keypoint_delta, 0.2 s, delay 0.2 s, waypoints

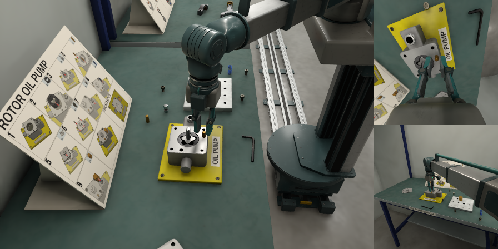R 24 524 571, 0 100 0, 94 0 -35, 18. Base. Camera 1477, -2 67 74, 100 3 0

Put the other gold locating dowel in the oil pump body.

R429474528500500499500500499 B500500500
